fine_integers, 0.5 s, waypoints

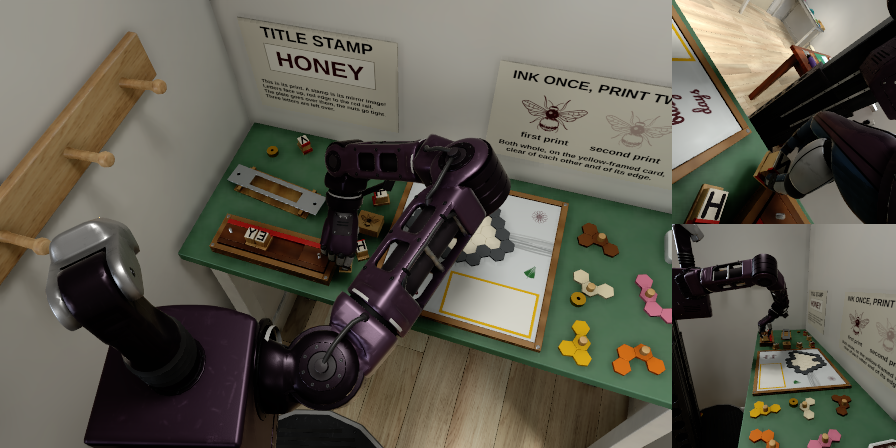R 365 -154 70, 1 14 -99, -100 5 -1, 13, tips 13 20 105, 13 55 106, 6 37 56, -8 34 51, -18 33 46. Base. Camera -140 -249 980, 54 11 -84, 4 -99 -10
36504,-15354,6997,-20934,21968,1387,1291,1270,2034,10465,1252,5452,10560,585,3717,5628,-844,3427,5051,-1759,3348,4580,0,0,0

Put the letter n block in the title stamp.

40543,-5260,7987,-18831,23737,1255,0,1348,2898,10305,1441,4645,10411,580,3712,5575,-886,3465,4996,-1729,3371,4576,-4,3,1
